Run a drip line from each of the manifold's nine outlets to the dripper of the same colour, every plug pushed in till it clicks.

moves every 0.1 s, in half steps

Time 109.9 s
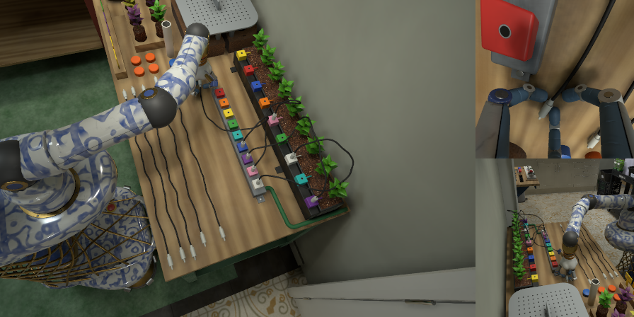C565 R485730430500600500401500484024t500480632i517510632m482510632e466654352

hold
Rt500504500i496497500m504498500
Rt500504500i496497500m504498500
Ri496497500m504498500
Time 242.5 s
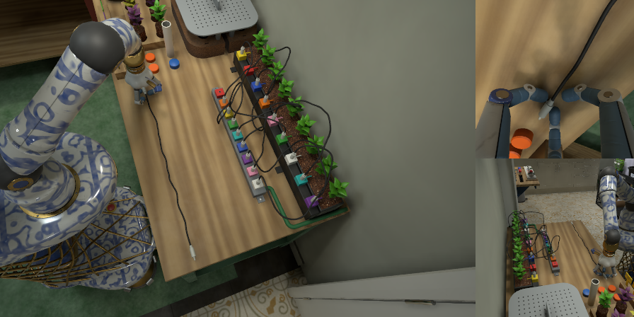C565 R436731418500600500408500462022t500481632i517509632m483510632e444614358

hold
Rt500503501i496498501m503498501
Rt500503501m503498501
Rt500503501i496498501m503498501
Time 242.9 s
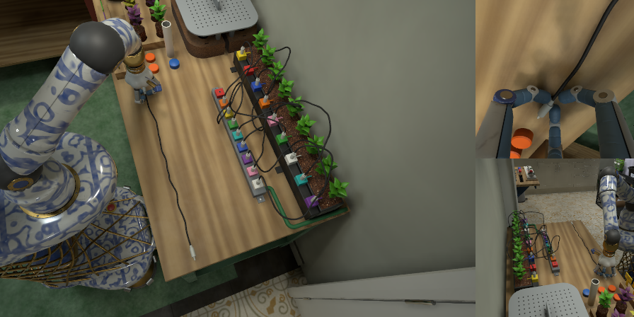C565 R436731418500600500408500462014t500485632i513507632m487508632e444614358

Rt500498500i496498500m499500500
Rt500497500i496498500
Ri496498500
Ri496498501m499501501
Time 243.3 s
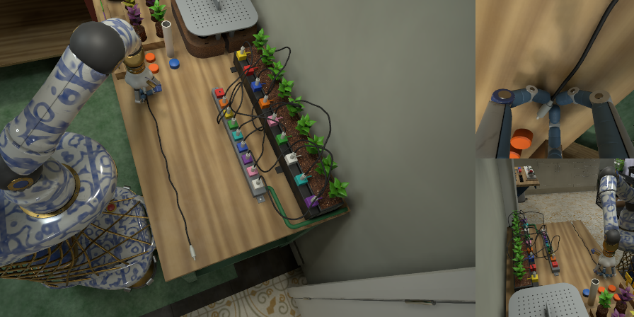C565 R436731418500600500408500462012t500483631i508505632m486508632e444614358

hold
Ri496498501
Ri496498501
Ri496498501
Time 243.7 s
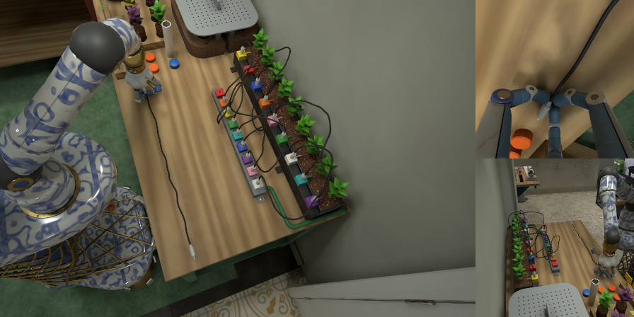C565 R436731418500600500408500462010t500483632i504503632m486508632e444614358

Ri496498501
Ri496498501
Rt500507497i492495493m509495495
Rt500515491i484490482m519490485
